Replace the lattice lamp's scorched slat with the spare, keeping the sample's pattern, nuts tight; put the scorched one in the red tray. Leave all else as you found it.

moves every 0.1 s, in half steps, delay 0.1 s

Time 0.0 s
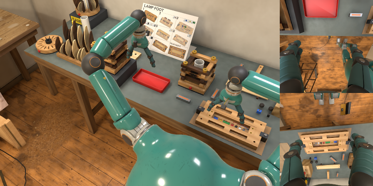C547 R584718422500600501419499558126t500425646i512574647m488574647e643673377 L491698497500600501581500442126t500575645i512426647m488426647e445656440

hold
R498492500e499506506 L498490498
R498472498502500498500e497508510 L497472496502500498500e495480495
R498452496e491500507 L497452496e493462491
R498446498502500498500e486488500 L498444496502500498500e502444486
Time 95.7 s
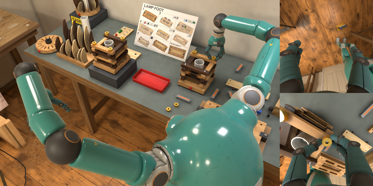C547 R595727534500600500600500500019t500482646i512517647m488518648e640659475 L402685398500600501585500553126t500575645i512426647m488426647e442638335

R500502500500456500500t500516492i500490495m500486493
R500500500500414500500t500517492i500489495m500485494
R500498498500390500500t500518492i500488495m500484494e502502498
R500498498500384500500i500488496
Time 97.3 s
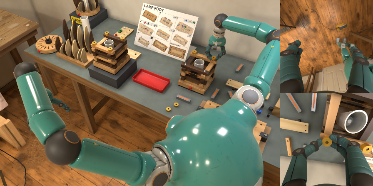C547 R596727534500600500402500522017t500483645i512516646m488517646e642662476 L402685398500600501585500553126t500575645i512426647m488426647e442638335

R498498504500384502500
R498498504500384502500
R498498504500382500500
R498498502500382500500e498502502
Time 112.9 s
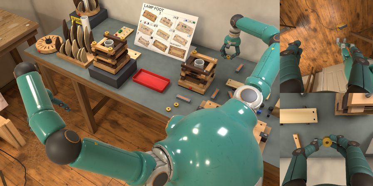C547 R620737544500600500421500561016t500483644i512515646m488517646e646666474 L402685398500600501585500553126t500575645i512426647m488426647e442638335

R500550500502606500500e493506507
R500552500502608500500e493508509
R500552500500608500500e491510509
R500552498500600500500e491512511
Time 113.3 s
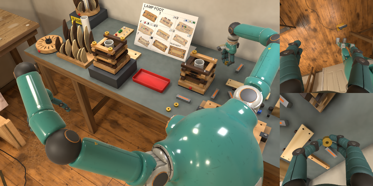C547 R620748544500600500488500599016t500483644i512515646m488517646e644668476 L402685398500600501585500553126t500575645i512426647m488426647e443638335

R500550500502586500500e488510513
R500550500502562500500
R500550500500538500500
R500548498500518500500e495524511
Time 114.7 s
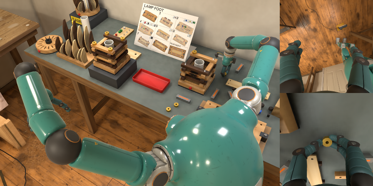C547 R620769544500600500556500583016t500483645i512515646m488517646e640675481 L402685398500600501585500553126t500575645i512426647m488426647e443638335

Rt500498500i500503500m500503500
Rt500497500i500504500m500504500
Rt500493500i500509500m500508500
Rt500491501i500510501m500509501
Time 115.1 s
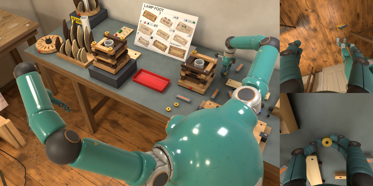C547 R620769544500600500556500583021t500481644i512517645m488520646e640675481 L402685398500600501585500553126t500575645i512426647m488426647e443638335

Rt500491501i500511501m500509501
R502502500t500492501i500509501m500507501
Rt500494501i500507501m500506501
Rt500498501i500503501m500502501
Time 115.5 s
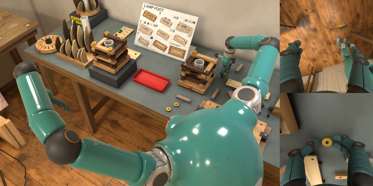C547 R620769544500600500556500583038t500472645i512527646m488527646e640675481 L402685398500600501585500553126t500575645i512426647m488426647e443638335

Rt500507499i500495500m500495500
R502502500t500515496i500489498m500489498
Rt500520493i500484496m500485496
R500488498t500496502i500502501m500502501
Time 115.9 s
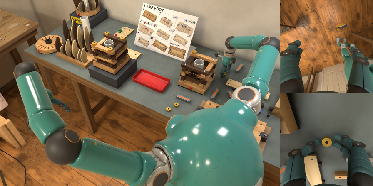C547 R620769544500600500556500583031t500477644i512525646m488525646e640675481 L402685398500600501585500553126t500575645i512426647m488426647e443638335

R500462500t500489504
R500434500500504500500t500487504i500509503m500507502
R500410500500510500500t500495501i500503501m500503501
R500396500500524500500t500499500m500501500
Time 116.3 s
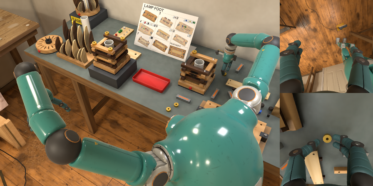C547 R620762544500600500557500582036t500473646i512526647m488526647e642672479 L402685398500600501585500553126t500575645i512426647m488426647e443638335

R500392500500542500500
R498394500500554500500
R496392502500562500500t500501500
R481400504498564500500e486474496
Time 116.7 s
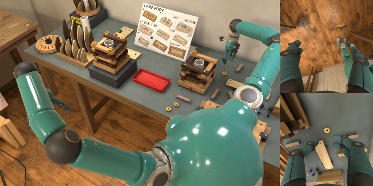C547 R620738543500600501578500563038t500472646i512526647m488526647e646666474 L402685398500600501585500553126t500575645i512426647m488426647e443638335

R457412509498564500500e469470510
R428438514500562498500
R408466515500562498500
R395488516500564500500
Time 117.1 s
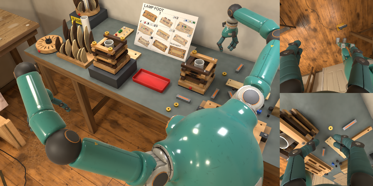C547 R611720545500600500598500521037t500473646i512526647m488527647e640661476 L402685398500600501585500553126t500575645i512426647m488426647e442638335

R393498517500564500500
R393500517500564500500
R395500518500564500500e416490528
R406500515502560500500e420492525
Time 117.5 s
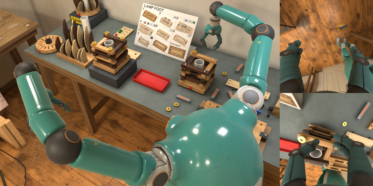C547 R589718548500600500596500473037t500473646i512526647m488527647e625659483 L402685398500600501585500553126t500575645i512426647m488426647e442638335

R422500511502552500500e436496516
R447504508500538500500
R473510505500520500500
R490508503
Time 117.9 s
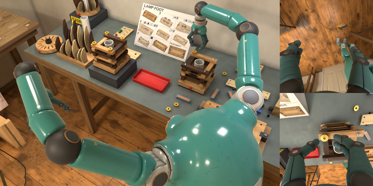C547 R571718551500600500580500439037t500473646i512526647m488527647e610658487 L402685398500600501585500553126t500575645i512426647m488426647e442638335

hold
hold
hold
hold
R502502500500502500500
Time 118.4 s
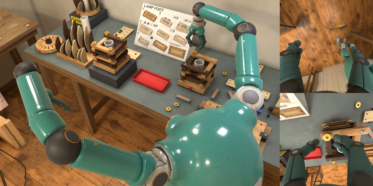C547 R570719551500600500578500437037t500473646i512526647m488527647e609658488 L402685398500600501585500553126t500575645i512426647m488426647e442638335

hold
R500500500500500500500
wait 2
R500514498
R498528498
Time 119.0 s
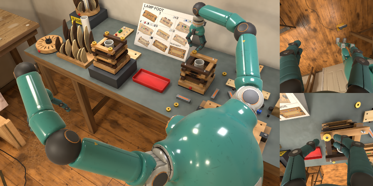C547 R570720551500600500578500437037t500473646i512526647m488527647e609658488 L402685398500600501585500553126t500575645i512426647m488426647e442638335

R500530498
R500524500
R500518500
R498516500t500505500i500495500m500495500
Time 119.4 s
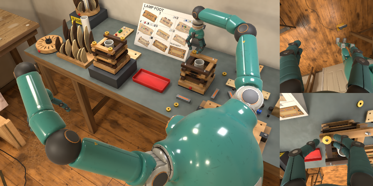C547 R570725551500600500578500437037t500473646i512526647m488527647e610660488 L402685398500600501585500553126t500575645i512426647m488426647e442638335

Rt500513500i500487500m500488500
R500502500500502500500t500513500i500487500m500488500
R500500500500500500500t500506500i500492500
R500500500500498500500t500505497i500496498m500495498
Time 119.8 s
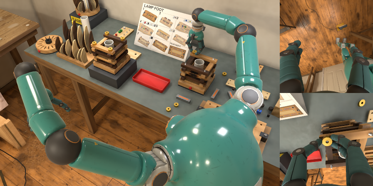C547 R570727551500600500577500436020t500482646i512518648m488519647e610661488 L402685398500600501585500553126t500575645i512426647m488426647e442638335

R500500500500494500500t500513493i500491495m500490495
R500500500500490500500t500520490i500486493m500486493
R500498500500480500500m500486494
R500498498500464500500m500485495
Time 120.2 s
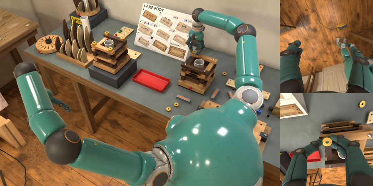C547 R570727551500600500580500440017t500483645i512516646m488518646e610661488 L402685398500600501585500553126t500575645i512426647m488426647e442638335

R500498498500430500500e502500500
R500498498500400500500
R500498498500388500500
R500498498498384502500
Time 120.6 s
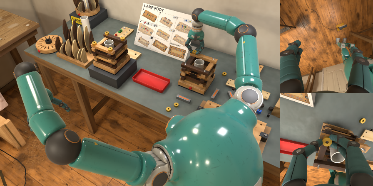C547 R570727551500600500599500484017t500483645i512516646m488517646e611662489 L402685398500600501585500553126t500575645i512426647m488426647e442638335

R500498498498382502500e504504498
R502498498500384500500
R502498498500384500500
R502498500500382500500
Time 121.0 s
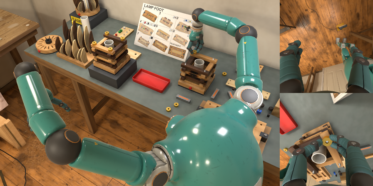C547 R570727550500600500576500565017t500483645i512516646m488517646e612663489 L402685398500600501585500553126t500575645i512426647m488426647e442638335

R502498500500382500500e504504500
R502498500500384500500
R502498502498384500500
R502498502498382500500e500506502
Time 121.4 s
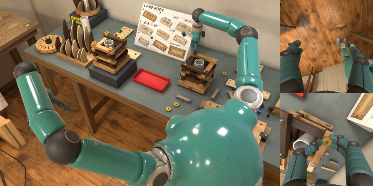C547 R570727550500600501499499600017t500483645i512516646m488517646e614665489 L402685398500600501585500553126t500575645i512426647m488426647e443638335

R502498502500382502500
R502498502500382502500
R502498504500382500500e500506502
R500498504498384500500
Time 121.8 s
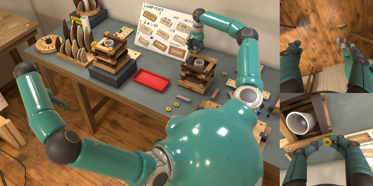C547 R570727550500600500423499563017t500483645i512516646m488517646e615667490 L402685398500600501585500553126t500575645i512426647m488426647e442638335

R500498504500384500500
R500498504500384500500e500504502
R498498504500382500500
R498498504500382500500
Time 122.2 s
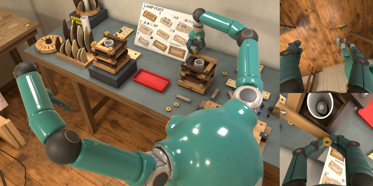C547 R571727550500600500402500482017t500483645i512516646m488517646e615668490 L402685398500600501585500553126t500575645i512426647m488426647e442638335

R498498502500384500500e498502502
R496498502500384500500
R496498502498384500500
R496498502498382500500e496504502
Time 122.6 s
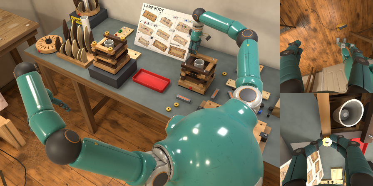C547 R571727551500600501450500413017t500483645i512516646m488517646e615670490 L402685398500600501585500553126t500575645i512426647m488426647e442638335

R496498500500382500500
R496498500500390500500
R498498500500432500500
R498498500500474500500
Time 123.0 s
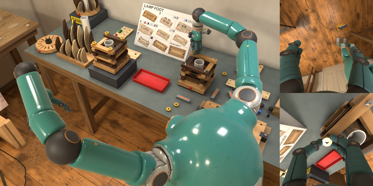C547 R570727551500600500532500405017t500483645i512516646m488517646e615671491 L402685398500600501585500553126t500575645i512426647m488426647e442638335

hold
hold
R498498500500498500500t500514494i500491497m500488495
Rt500505498i500497499m500496498
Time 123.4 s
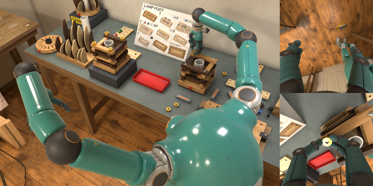C547 R570727551500600500543500410017t500483645i512516646m488517647e614671491 L402685398500600501585500553126t500575645i512426647m488426647e442638335

R498498500500504500500t500499500i500501500m500501500
R498496500500518500500t500498500i500502500m500502500
R500496500500556500500t500497500i500503500m500503500e498490496
R500498500502592500500t500496500i500503500m500503500
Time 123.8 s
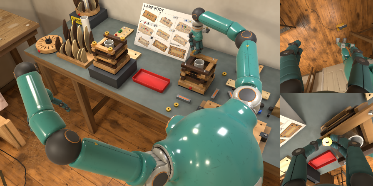C547 R570727551500600500539500408021t500481645i512518647m488520647e614671491 L402685398500600501585500553126t500575645i512426647m488426647e442638335

R502498500502610500500t500497500i500503499
R504500498500614500500
R502500500500616500500t500499500m500501500e500492498
R502500500500616500500t500499500i500501501
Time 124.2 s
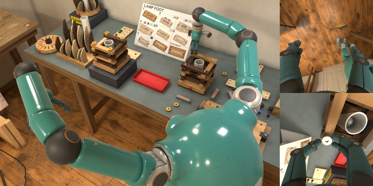C547 R570726551500600500464500407027t500478645i512521646m488522647e615670490 L402685398500600501585500553126t500575645i512426647m488426647e442638335

R500500498500616500500t500499500i500501501
R502498498500614500500t500499500e500490496
R502500498500614500500
R500500498500616500500
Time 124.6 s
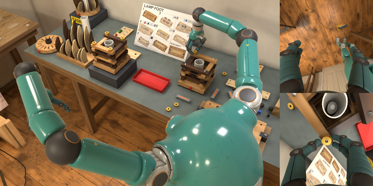C547 R570726551500600500406500466029t500477645i512523647m488523647e614668490 L402685398500600501585500553126t500575645i512426647m488426647e442638335

R500502498500616498500
R500500500500614498500e496490498
R498500500502614500500
R498500498502616500500
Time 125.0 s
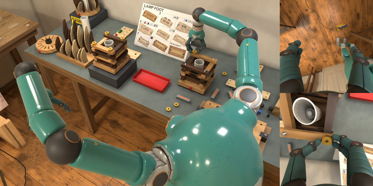C547 R571727550500600500413500549030t500476645i512523647m488523647e614667490 L402685398500600501585500553126t500575645i512426647m488426647e442638335

R500498498502616500500e498490498
R500498500500614500500
R498498500500614500500
R498504500500616500500e494494499
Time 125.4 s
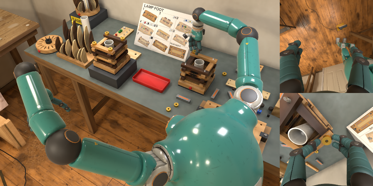C547 R570726550500600500480500598030t500476645i512523647m488523647e614665489 L402685398500600501585500553126t500575645i512426647m488426647e443638335

R498502502502616500500
R500498502502616500500
R500502500500614500500e494490499
R500502500500614500500
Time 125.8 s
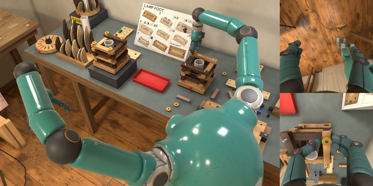C547 R570727550500600500561500579030t500476645i512523647m488523647e613664489 L402685398500600501585500553126t500575645i512426647m488426647e443637335

R498502500500616500500
R500500502502608500500t500504500i500496500m500496500
R500502502500574500500t500511500i500488500m500488500
R500502500500534500500t500511500e494494499
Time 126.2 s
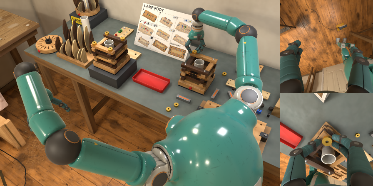C547 R570727550500600500600500508028t500477645i512522647m488522647e612663489 L402685398500600501585500553126t500575645i512426647m488426647e442638335

R500500500t500504499i500497499m500497499
R500500500500490500500t500510495i500493496m500493496
R500502500500448500500t500517491i500487493m500488493
R500500498500408500500m500487494
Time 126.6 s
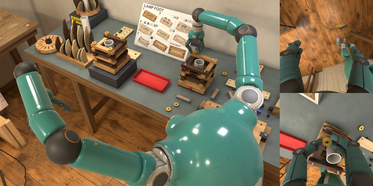C547 R570727550500600500600500496018t500482646i512517647m488517647e611662489 L402685398500600501585500553126t500575645i512426647m488426647e443638335

R502498498500390500500t500518492i500486495m500485495e504504502
R502498498500384500500m500486495
R502498500500384500500
R502498500498384500500
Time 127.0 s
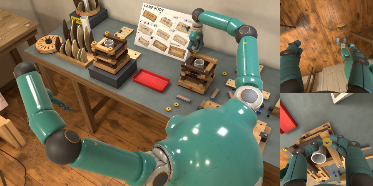C547 R570727550500600500575500566016t500483645i512516646m488516646e613664489 L402685398500600501585500553126t500575645i512426647m488426647e442638335

R502498500500384500500e504504500
R502498500500384500500
R502498502500384500500
R502498502498384500500e500506502
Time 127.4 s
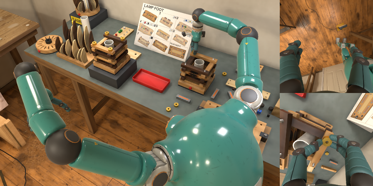C547 R570727550500600500499500600016t500483645i512516646m488516646e614665489 L402685398500600501585500553126t500575645i512426647m488426647e442638335

R502498502498382500500
R502498502500382500500
R502498502500384502500e502504502
R500498502500384502500
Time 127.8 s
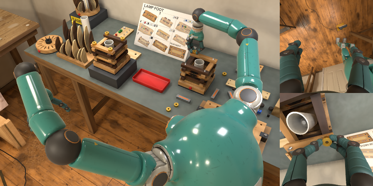C547 R570727550500600500423500563016t500483645i512515646m488516646e615667490 L402685398500600501585500553126t500575645i512426647m488426647e442638335

R500498504500382500500
R500498504500382500500e496504503
R498498504500384500500
R498498502500384500500
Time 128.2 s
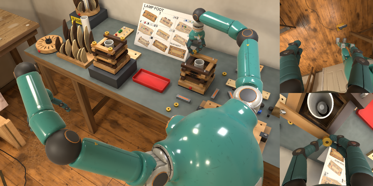C547 R571727550500600500402500482016t500483645i512516646m488516646e615668490 L402685398500600501585500553126t500575645i512426647m488426647e442638335

R498498502500382500500
R498498502500384500500e496502503
R496498502500382500500
R496498502500382500500
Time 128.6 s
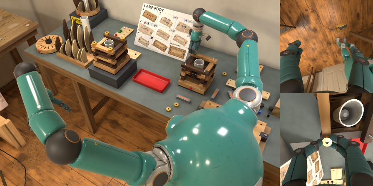C547 R571727551500600500450500413016t500483645i512516646m488516646e615670490 L402685398500600501585500553126t500575645i512426647m488426647e442638335

R496498500498384500500e496502502
R496498500500392500500t500514494i500490496m500490496
R498498500500428500500t500505498i500497499m500496499
R498498500500470500500t500499500i500501500m500501500
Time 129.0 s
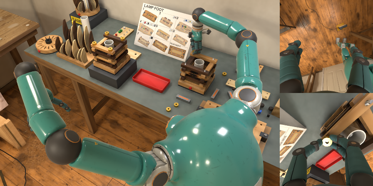C547 R570727551500600500532500405016t500483645i512516646m488516646e614671491 L402685398500600501585500553126t500575645i512426647m488426647e442638335

Rt500498500i500502500m500502500
Rt500497500i500503500m500503500
Rt500496500i500503500m500503500
Rt500497500i500503500m500503500
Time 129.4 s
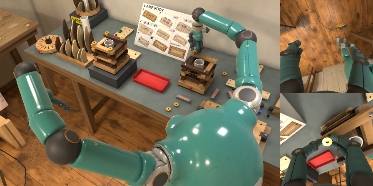C547 R570727551500600500544500410021t500481645i512519647m488519647e614671491 L402685398500600501585500553126t500575645i512426647m488426647e442638335

hold
R500500500500504500500
R502498500500512500500t500499500i500501500m500501500
R502498500500548500500i500501500m500501500
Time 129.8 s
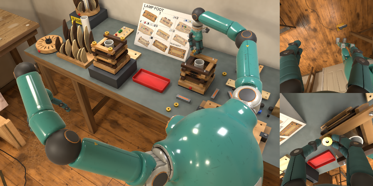C547 R570727551500600500543500410027t500478645i512522647m488522647e614671491 L402685398500600501585500553126t500575645i512426647m488426647e442638335

R502498500500588500500t500499500i500501500m500501500e500492496
R502500500500610500500
R500498500502614500500
R500500498500616500500t500499501
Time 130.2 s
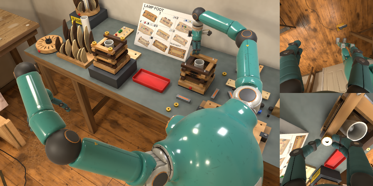C547 R570726551500600500489500401029t500477645i512523647m488523647e614670490 L402685398500600501585500553126t500575645i512426647m488426647e442638335

R502498498500616500500e498490500
R502498500500616498500
R500498500500614500500
R500502498500614500500e500492498
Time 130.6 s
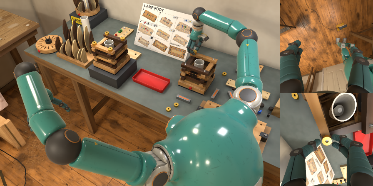C547 R570726551500600500418500443030t500476646i512523647m488523647e614669490 L402685398500600501585500553126t500575645i512426647m488426647e442638335

R502502498500614500500
R500500498502616500500
R500498498502616500500
R500498498500616500500e496490498
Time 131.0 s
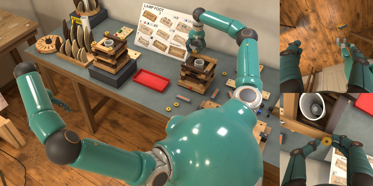C547 R570727550500600500403500525030t500476646i512523647m488523647e615668490 L402685398500600501585500553126t500575645i512426647m488426647e442638335

R500500500500616500500
R498500500500616500500
R500504500500616500500e494490499
R498500500500614500500
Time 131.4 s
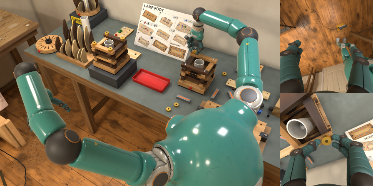C547 R570726550500600500456500590030t500476646i512523647m488523647e614666489 L402685398500600501585500553126t500575645i512426647m488426647e443638335

R498498500500614500500
R498500500500614498500
R498500500502616498500e494488497
R498500500502616500500
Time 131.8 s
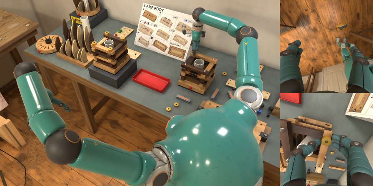C547 R570726550500600500539500592030t500476646i512523647m488523647e613665489 L402685398500600501585500553126t500575645i512426647m488426647e442638335

R500502502500614500500
R502504502500614500500
R500504502502614500500t500504500i500497500m500497500e496490498
R500500500502582500500t500512500i500489500m500489500
